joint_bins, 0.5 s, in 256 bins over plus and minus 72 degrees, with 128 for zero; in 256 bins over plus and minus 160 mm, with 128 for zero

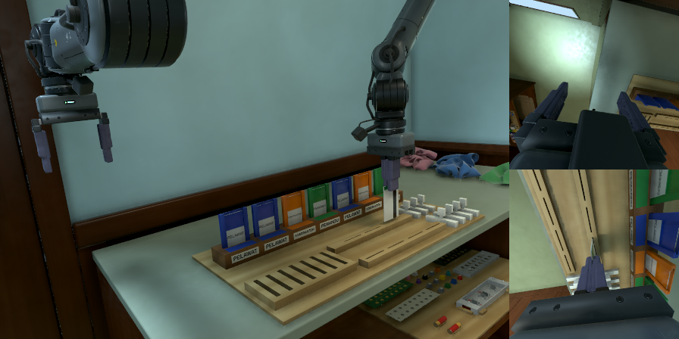R joints 64 52 -130 96 -30 -21 -141, 293 -341 114, 0 0 -100, 100 -1 0, 1. L joints 16 1 3 83 2 -100 -5, 526 276 259, 0 0 -100, 0 -100 0, 94. Torso joints 692. Base. Camera -225 380 349, 82 -54 -20, -56 -82 -9

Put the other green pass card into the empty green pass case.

125 143 150 132 111 130 187 0 128 128 128 128 128 128 128 255 129 128 128 128
